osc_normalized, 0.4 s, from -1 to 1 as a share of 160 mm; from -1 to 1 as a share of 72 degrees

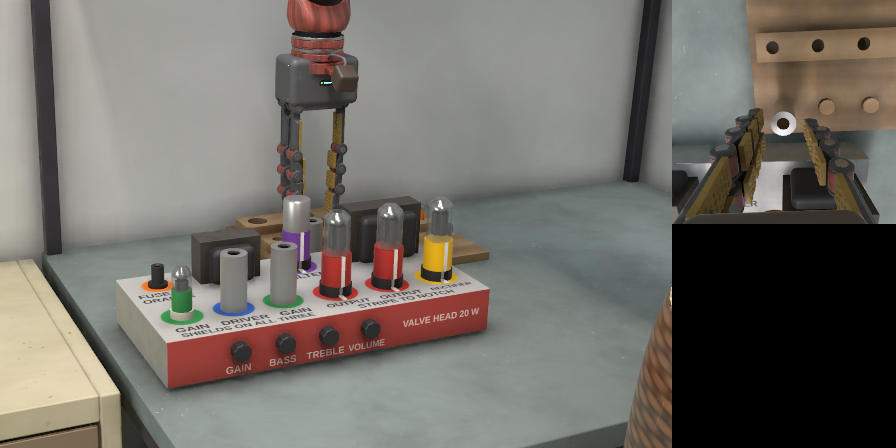R 764 105 105, -1 0 -100, 0 -100 0, 40. Base. Camera -405 690 505, 84 -44 -32, -46 -89 3

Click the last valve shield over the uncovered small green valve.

[0.003, 0.004, -0.067, 0.000, 0.000, 0.000, 0.39, 0.000, 0.000, 0.000]
